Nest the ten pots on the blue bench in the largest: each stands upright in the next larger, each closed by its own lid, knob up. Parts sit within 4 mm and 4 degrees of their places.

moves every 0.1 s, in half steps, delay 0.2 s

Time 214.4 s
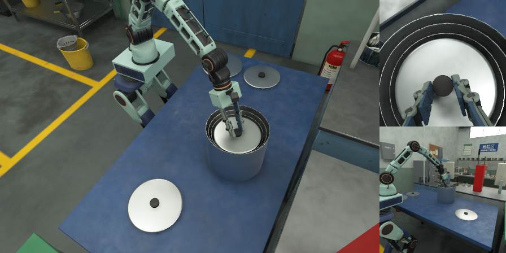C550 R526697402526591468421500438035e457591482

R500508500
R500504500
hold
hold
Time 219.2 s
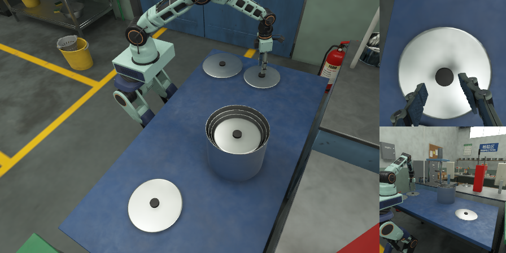C550 R579728533505600500502500400058e501614519

R506534494500502512500
R504544495500502509500
R501538497
R499528498500500500500
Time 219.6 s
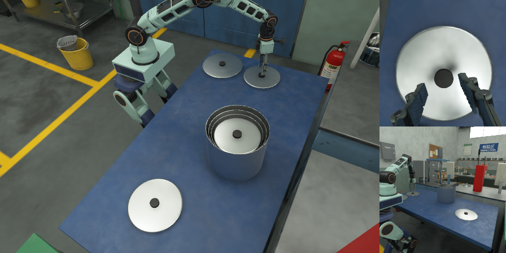C550 R580733532500600500501500400058e505621519

R500520500
R500510500
hold
R500500500
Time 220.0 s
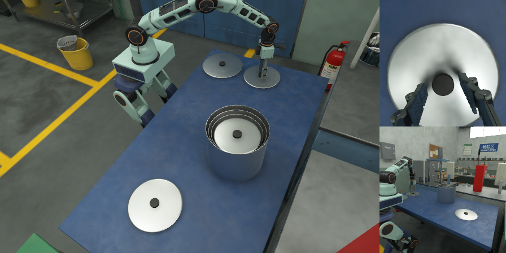C550 R580738532500600500501500400058e506623519

R500500500500500500470
hold
hold
hold
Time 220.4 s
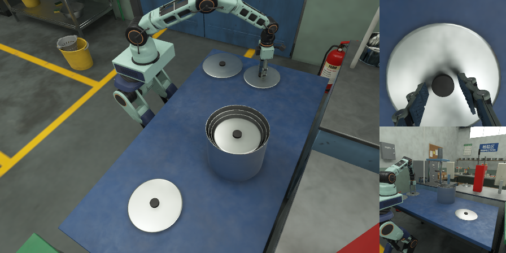C550 R580738532500600500501500400044e506623519

hold
hold
hold
hold
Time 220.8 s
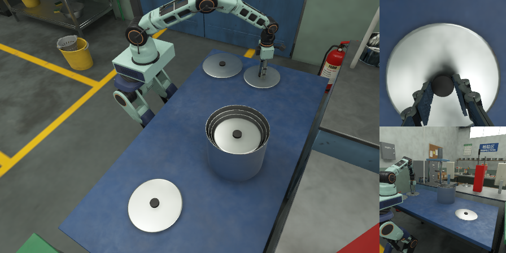C550 R580738532500600500501500400037e506623519

R500486500
R500472500
R500466500
R500472500
R502482499
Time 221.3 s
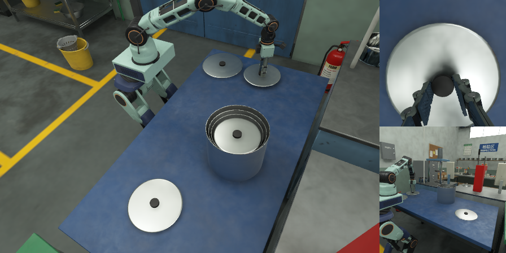C550 R580735532500600500501500400037e505622519

hold
R500500500
hold
R498496497
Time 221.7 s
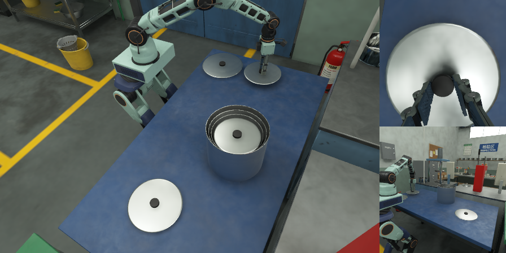C550 R580732532500600500501500400037e504620519

R491486480500504500500
R483472459500508500500
R475454436500514500500
R469446421501516502500
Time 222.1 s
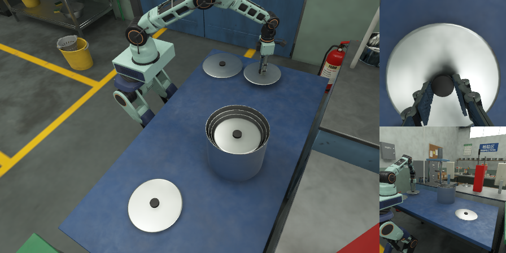C550 R579730529500600500499500400037e503618518

R465442414501518502500e459456457
R464442412498518501500e456458459
R466440416498518501500e458460466
R466440416501518502500
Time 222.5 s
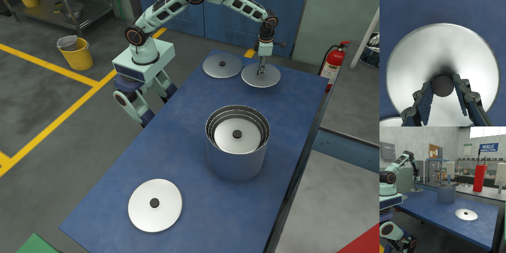C550 R572719512500600501486500401037e496609510

R465442414501518502500
R465444414500516500500
R466442416498516501500
R465442414498518501500
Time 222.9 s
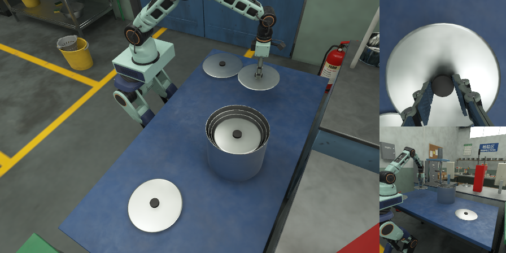C550 R563704491500600501472501404037e484599501

R466442416500518500500
R465442414500518500500
R465442414500518500500
R465446414498518501500
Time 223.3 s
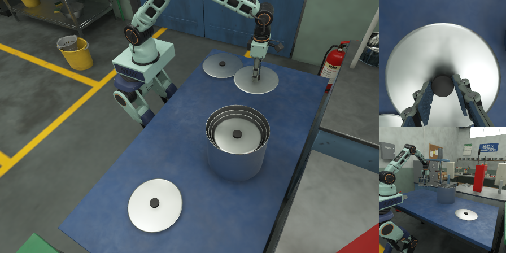C550 R556692472500600501459501409037e476594497

R465450410498518501500
R464458408500518500500
R461472403500520500500
R459484399498522501500
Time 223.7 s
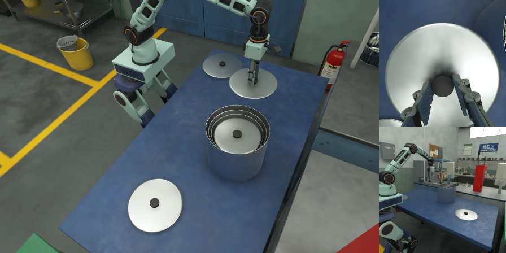C550 R548681453500600501447500415037e471593492

R460492401498522501500
R461494403500520500500
R459494399500520500500
R459496399498520501500
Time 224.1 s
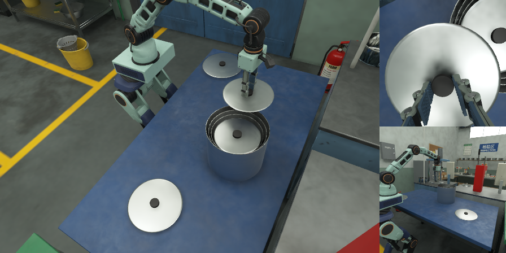C550 R539678431500600501434500425037e470598484

R462502404497520499500
R466510416497518499500
R476520442498512501500
R488526470498506501500
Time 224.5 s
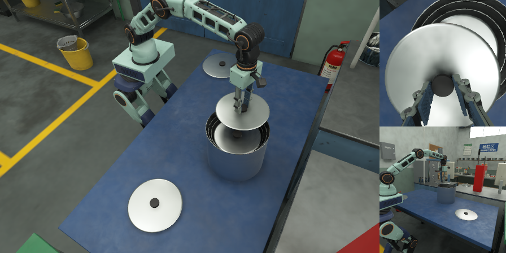C550 R531679412500600500424500434037e470604476

R496518489
hold
hold
hold
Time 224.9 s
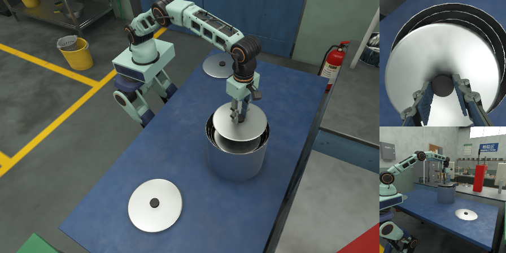C550 R529683406500600500422500438037e470609471

R493502483502500499508
R487510468
R487528468
R493542483
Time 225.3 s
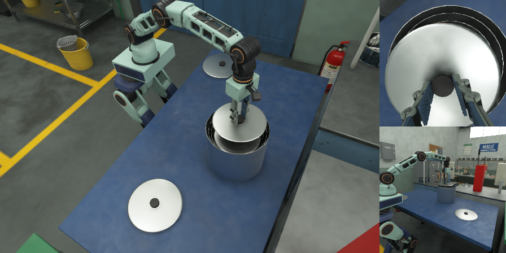C550 R528684403500600501422500438037e470612469

R498542497
R500534500
R500518500
hold
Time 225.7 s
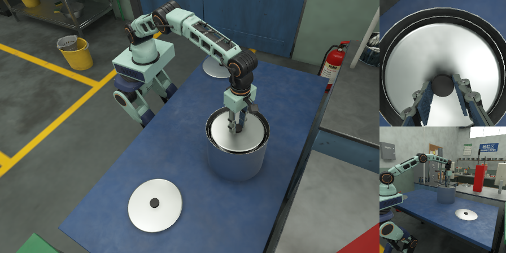C550 R527692401500600501422500438037e470615467

hold
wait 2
R500504500
R500508500497500499500
R500510500
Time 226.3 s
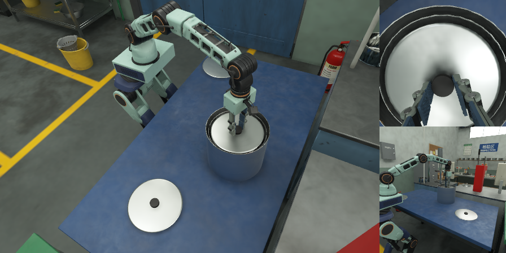C550 R527693401500600500422500438037e470615467

R500506500
R500504500
hold
hold
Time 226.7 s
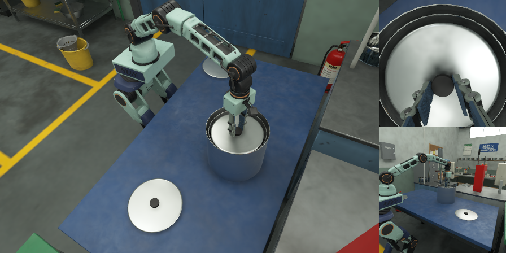C550 R527695401500600499422500438037e470614468

R500502500500500500515
hold
hold
R500500500
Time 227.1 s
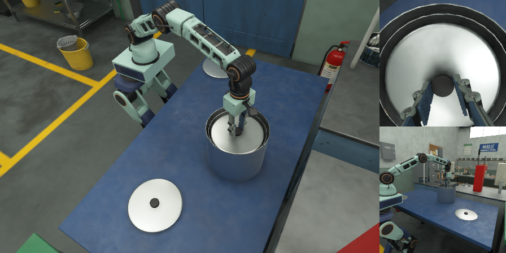C550 R527696401501600500422500438040e470614467

hold
hold
R500474500
R496448498500502500506
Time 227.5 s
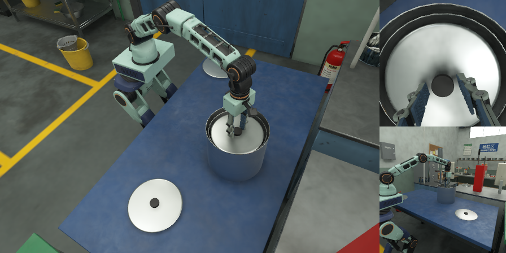C550 R527696401501600500422500438052e470614467

R483430491500504500500
R463434480500506500500
R437458462497512499500
R417488451496516498500
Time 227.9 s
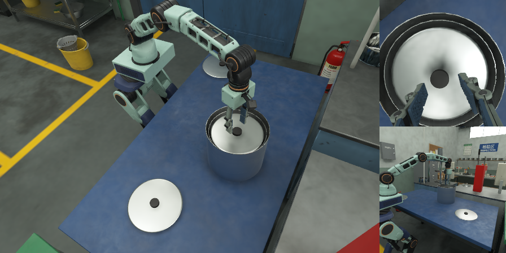C550 R524684399501600499421500439058e469612468

R407504447496518498500e444480483
R406506445496518498500e446486482
R409508446496518498500
R410512448496518498500
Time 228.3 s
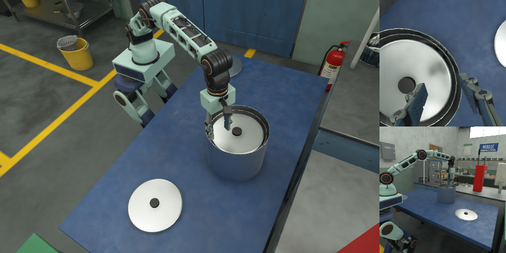C550 R504682387502600496413500451058e457607465

R410526448496516500500
R417542451496516500500
R423556454496516498500
R427564457496514498500
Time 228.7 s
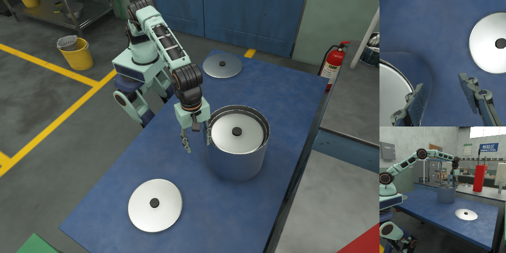C550 R484687376503600493407500463058e449608461

R428568458496512500500
R430568457496514500500
R428566458496514500500
R428566458495514499500
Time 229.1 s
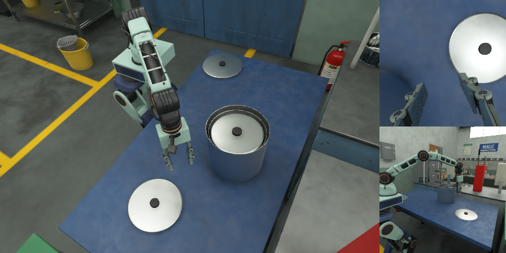C550 R471700368503600491404500471058e444611457

R430568457495514499500
R430568457496514500500
R433564460496512500500
R438558464496512500500
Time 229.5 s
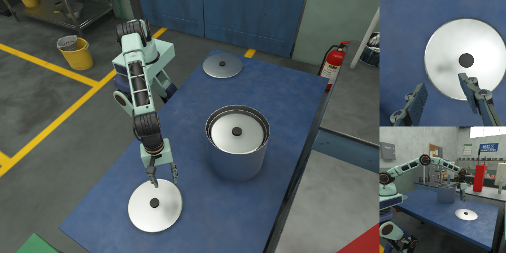C550 R455715358503599487402500482058e438620451

R452544472496510500500
R469530481497506499500
R483514491
hold
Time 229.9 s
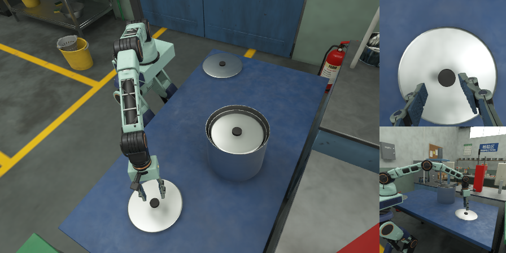C550 R443726351502599485401500490058e433631445

R502500499498500501500
R502498499
R500502500
R501516502
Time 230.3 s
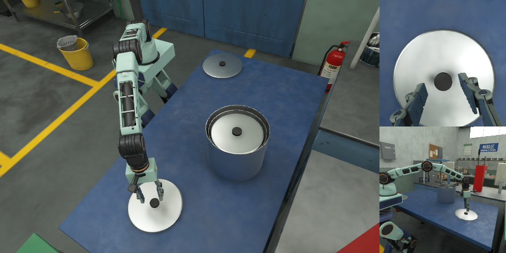C550 R442728350502599484400500490058e432632445

R502532503
R502540503
R501540502
R501532502
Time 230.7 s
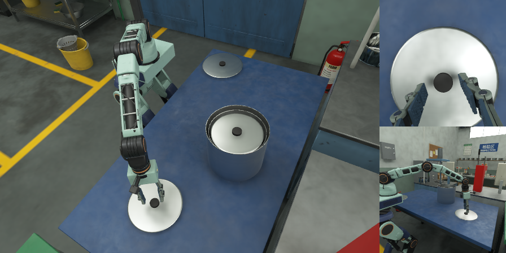C550 R442733351501599484400500490058e432634444

R500520500
R500510500
hold
hold
